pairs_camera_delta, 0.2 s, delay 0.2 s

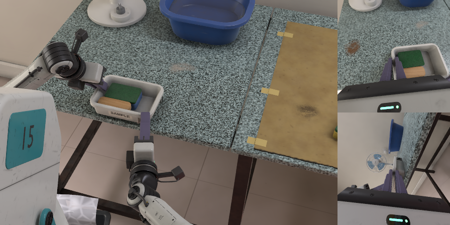R -63 18 1346, -2 -71 71, 0 71 71, 11. L -197 -77 1436, 26 20 94, 95 14 -29, 12. Camera 1004, 0 -71 -70

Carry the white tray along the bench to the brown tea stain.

R: position x=-1 y=+0 z=+1 rotation rx=-0.4 ry=-0.4 rz=-0.2 grip=+20 | L: position x=+0 y=+1 z=+1 rotation rx=-0.7 ry=+0.6 rz=+0.1 grip=-12
